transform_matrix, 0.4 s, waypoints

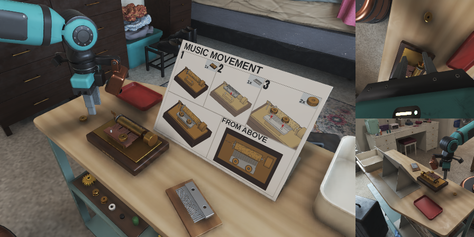R 654 -29 872, 0 1 -100, 69 72 1, 39. Camera 443 -643 1304, 52 59 -62, 75 -66 1
matrix: -0.723 0.691 0.000 0.654 0.691 0.723 0.007 -0.029 0.005 0.006 -1.000 0.872; gripper: 0.039

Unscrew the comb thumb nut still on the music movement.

matrix: -0.365 0.931 0.001 0.665 0.931 0.365 -0.001 -0.164 -0.001 0.000 -1.000 0.869
